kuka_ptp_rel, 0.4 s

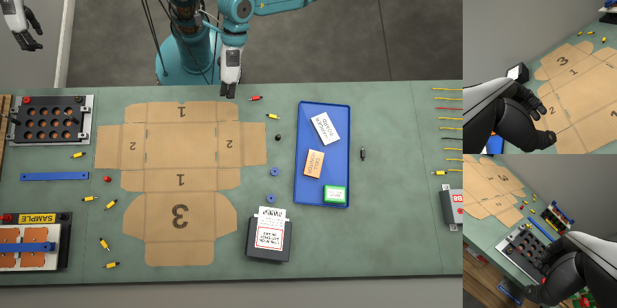R joints -31 53 35 140 50 -73 24, 332 -389 180, 0 0 -100, 100 0 0, 30, tips 15 24 125, 21 69 125, 4 69 125. L joints 51 39 -53 118 33 -88 69, 488 146 178, -2 -17 -99, -99 -11 4, 30, tips 15 -24 125, 21 -69 125, 4 -69 125. Torso joints 354. Base. Camera 898 159 1007, -24 1 -97, 2 100 0

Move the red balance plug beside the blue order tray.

R: PTP_REL {A1 0.02, A2 0.00, A3 -0.17, A4 -0.09, A5 -0.11, A6 0.10, A7 -0.01}
R: GRIP(30.0)
L: PTP_REL {A1 -12.79, A2 8.42, A3 7.51, A4 5.13, A5 -7.12, A6 1.93, A7 -4.81}
